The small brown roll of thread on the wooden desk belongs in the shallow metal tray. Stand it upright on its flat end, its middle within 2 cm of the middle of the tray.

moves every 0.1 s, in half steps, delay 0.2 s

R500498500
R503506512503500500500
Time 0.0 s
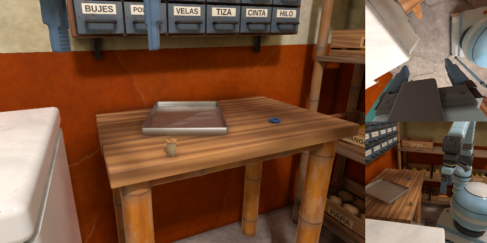C518 R479503324500600500600500503094e581402333

R507518532507500500500
R513536557514500501500
R519550576519500501500
R520556586522500501500
R520558588522500501500
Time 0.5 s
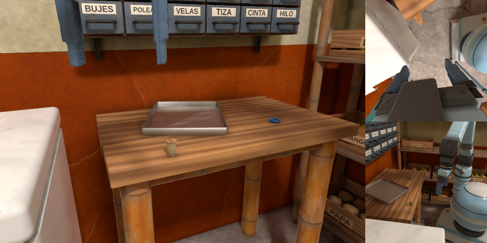C518 R481509332500600507600500503094e581402333

R521560587522500501500
R521562587522500501500
R520564586522500501500
R517564586522500501500
R516566583522500501500
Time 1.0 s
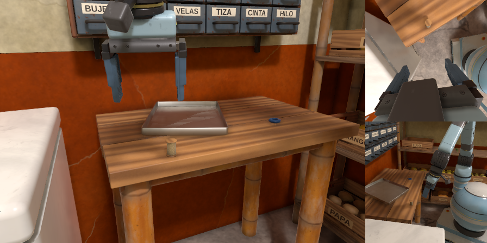C518 R486526356499597526600500503094e577404334

R516568581522500501500
R512566573522500501500
R508564565520500500500
R504554550516500502500
R503540534512500501500
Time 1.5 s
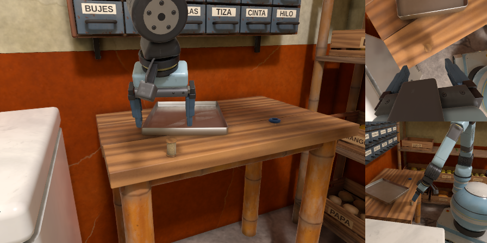C518 R489544377499590544600500503094e568411332

R502520518507500500500
R501506506
hold
hold
hold
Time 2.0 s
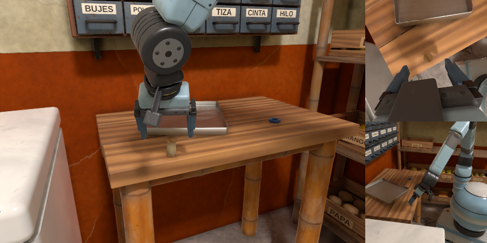C518 R490552383499587550600500503094e560418329

hold
hold
hold
R498496499
hold
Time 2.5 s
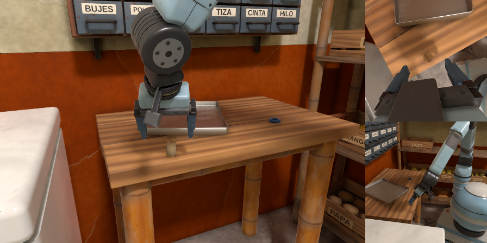C518 R490552383498587550600500503094e561418329

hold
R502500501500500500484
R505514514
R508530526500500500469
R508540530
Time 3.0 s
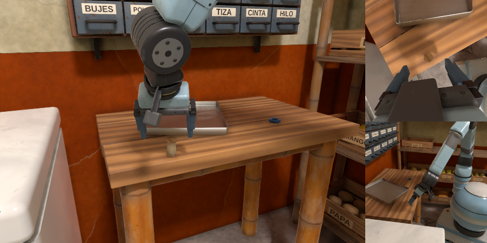C518 R490552383498587550600500503094e561418329

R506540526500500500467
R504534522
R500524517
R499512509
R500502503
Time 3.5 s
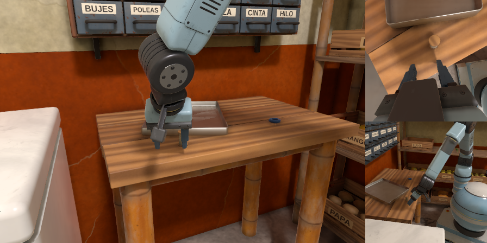C518 R491562390499587550600500503049e555423331

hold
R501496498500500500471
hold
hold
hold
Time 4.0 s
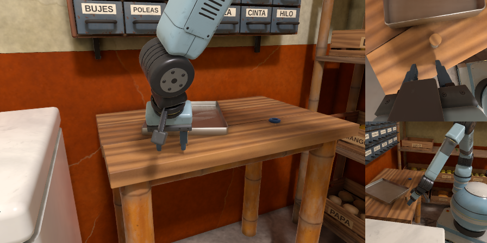C518 R491563391499587550600500503047e554424331

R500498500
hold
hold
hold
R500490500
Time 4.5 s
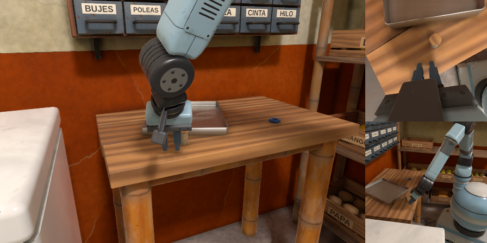C518 R491563391499587550600500503019e554424331

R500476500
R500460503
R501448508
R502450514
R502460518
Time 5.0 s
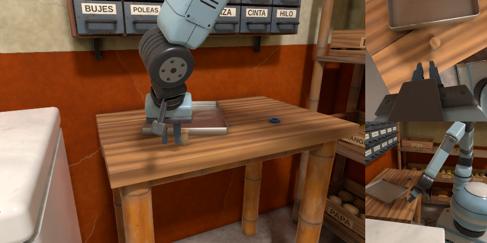C518 R492557392499587550600500503019e556422332

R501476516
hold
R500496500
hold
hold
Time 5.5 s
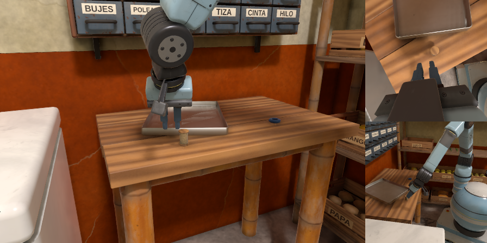C518 R492550395499587550600500503019e561417335

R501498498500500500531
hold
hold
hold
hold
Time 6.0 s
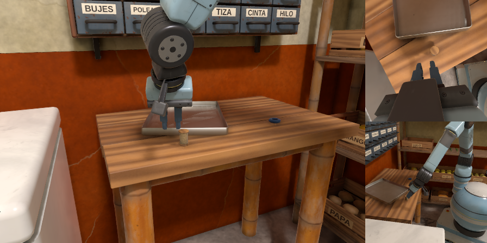C518 R492550395499587550600500503026e561417335

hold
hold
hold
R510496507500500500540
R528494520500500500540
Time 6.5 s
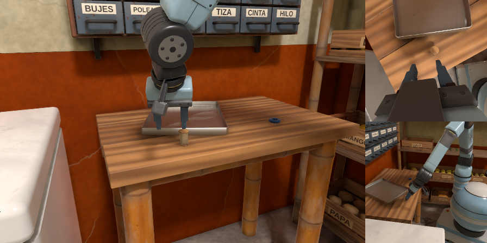C518 R492550395499587550600500503050e561417335

R537504531500500500527
R532524541
R520542541500500500494
R510548537
R504544528500500500479
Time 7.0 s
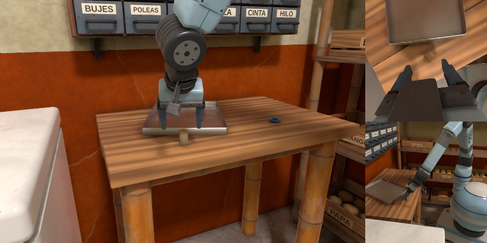C518 R498554402499587550600500503074e562417337

R500532520
R499518512
R499506504
hold
hold
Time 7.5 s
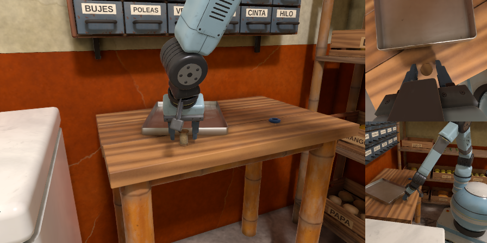C518 R499563408499587550600500503048e555423340

R500498500500500500471
hold
hold
hold
hold
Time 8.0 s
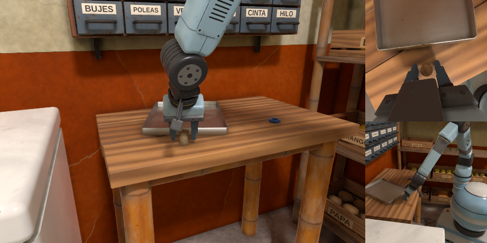C518 R499563408499587550600500503039e555423340

hold
hold
hold
R500488500500500500490
R500474500
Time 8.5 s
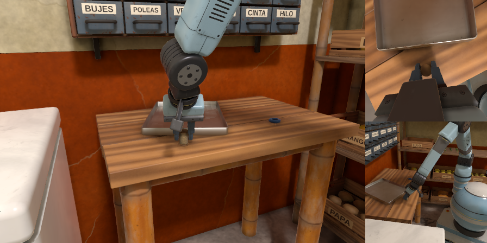C518 R499563408499587550600500503027e555423340

R500460503
R501450508
R502450514
R500460517
R499474514
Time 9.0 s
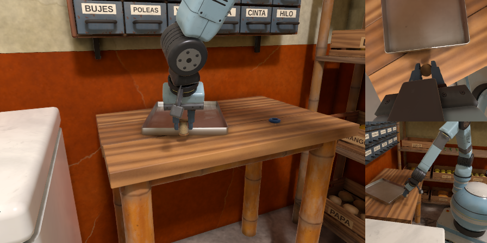C518 R499555409499587550600500503027e559419341

R500488507
hold
hold
hold
hold
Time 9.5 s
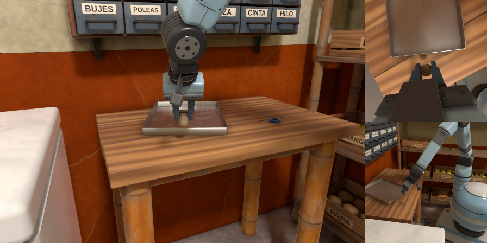C518 R499550412499587550600500503026e562416343

hold
R501494523
R501490553
R503490581
R503490598
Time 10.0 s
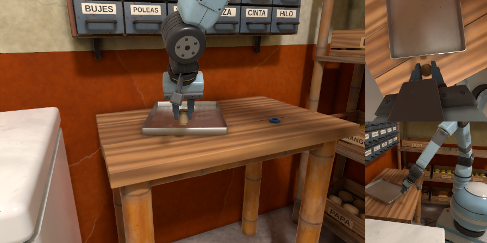C518 R499550415499587550600500503026e562416344

R503492608
R502496610
R503500608e501522574
R503506608e499526576
R502516603e496534571
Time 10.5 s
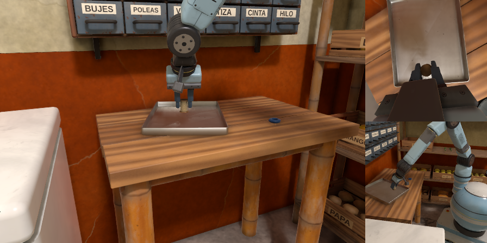C518 R500549441499587549600500503026e562420360

R502524593e490538565
R502536568e486540549
R501542543e483538534
R500538520e483530517
R500526507e485520507
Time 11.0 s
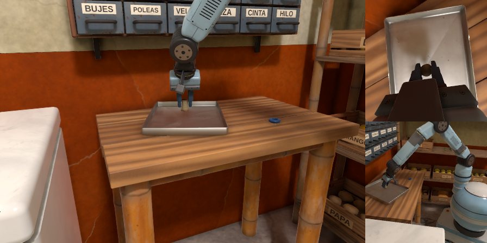C518 R500556465499587549600500503026e561429378

R502516501e489512502
R500512500e493510500
Re497504500
hold
hold
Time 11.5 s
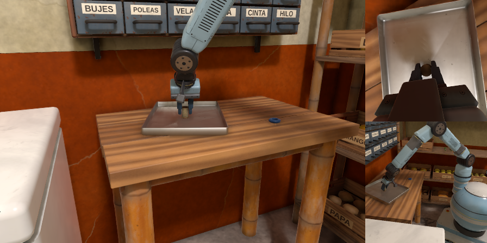C518 R500562467499587550600500503026e558434381

R501500498500500500516
hold
hold
R500498500
R500494497502500501540
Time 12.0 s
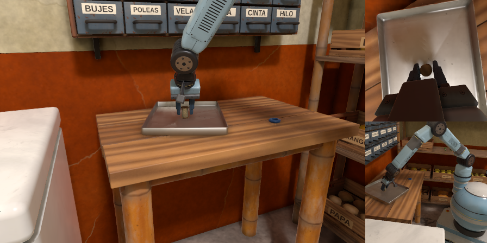C518 R500562466499587550600500503039e558434381

R500478490500500500540
R500460480500500500540
R500438476500500500534
R499424470
R503418472
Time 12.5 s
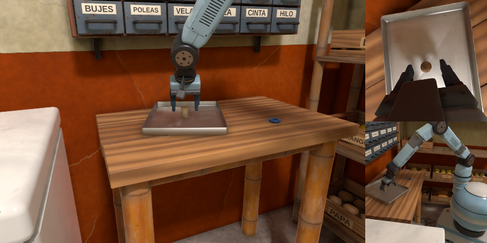C518 R500557464498587550600500503074e559431379

R500424476
R502438484
R501454488
R501476496
R500490497
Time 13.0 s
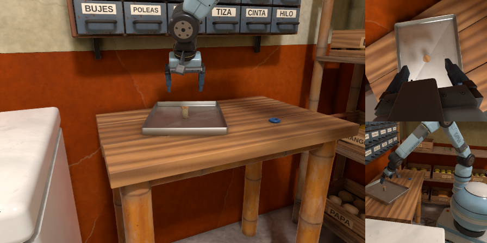C518 R500539458498587550600500503094e567419373

hold
hold
R500496500
hold
hold
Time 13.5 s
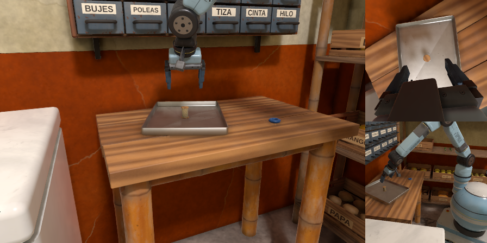C518 R500537458499587550600500503094e569418372

hold
R500496500
hold
hold
hold
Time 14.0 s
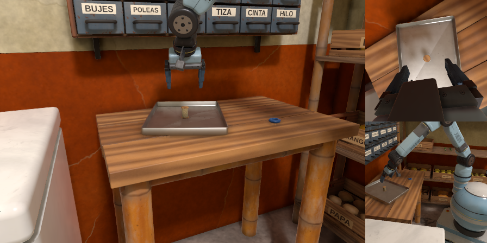C518 R500537458499587550600500503094e569418372

hold
hold
hold
hold
hold
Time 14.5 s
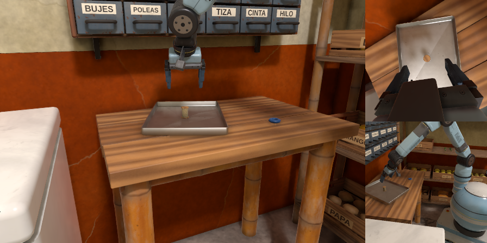C518 R500537458499587550600500503094e569418372

hold
hold
hold
hold
hold
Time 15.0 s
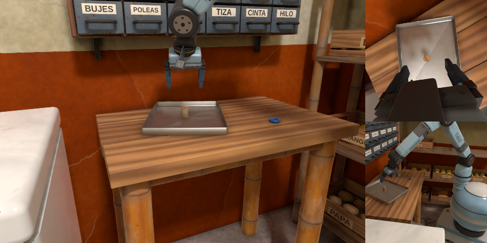C518 R500537458499587550600500503094e569418372

done
